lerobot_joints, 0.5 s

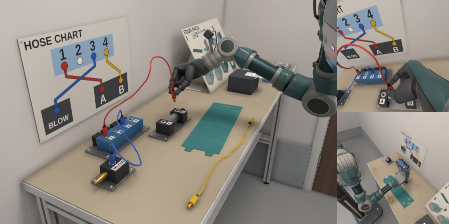R joints -9 21 24 115 57 -66 30, 474 -263 137, 27 72 -64, 91 -40 -7, 2, tips 15 34 125, 16 57 126, 6 45 62, -11 43 56, -22 42 51. Torso joints 817. Base. Camera 232 612 488, 26 -87 -43, -96 -29 0
{"j1.pos": -9.3, "j2.pos": 21.0, "j3.pos": 23.9, "j4.pos": 114.8, "j5.pos": 56.7, "j6.pos": -65.5, "j7.pos": 30.2, "grip.pos": 3, "thumb_x.pos": 15.4, "thumb_y.pos": 33.7, "thumb_z.pos": 124.8, "index_x.pos": 16.1, "index_y.pos": 56.9, "index_z.pos": 126.3, "middle_x.pos": 6.3, "middle_y.pos": 45.3, "middle_z.pos": 62.4, "ring_x.pos": -10.6, "ring_y.pos": 42.7, "ring_z.pos": 55.8, "little_x.pos": -22.1, "little_y.pos": 41.9, "little_z.pos": 51.1, "t1.pos": 817.2, "forward.pos": 0.0, "left.pos": 0.0, "turn_left.pos": 0.0}

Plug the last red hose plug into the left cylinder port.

{"j1.pos": -11.6, "j2.pos": 16.2, "j3.pos": 24.0, "j4.pos": 109.9, "j5.pos": 60.1, "j6.pos": -58.6, "j7.pos": 24.7, "grip.pos": 0, "thumb_x.pos": 16.4, "thumb_y.pos": 50.7, "thumb_z.pos": 119.8, "index_x.pos": 18.9, "index_y.pos": 39.5, "index_z.pos": 119.6, "middle_x.pos": 6.2, "middle_y.pos": 45.4, "middle_z.pos": 62.3, "ring_x.pos": -10.8, "ring_y.pos": 42.9, "ring_z.pos": 55.4, "little_x.pos": -21.3, "little_y.pos": 41.1, "little_z.pos": 51.8, "t1.pos": 817.3, "forward.pos": 0.0, "left.pos": 0.0, "turn_left.pos": 0.0}
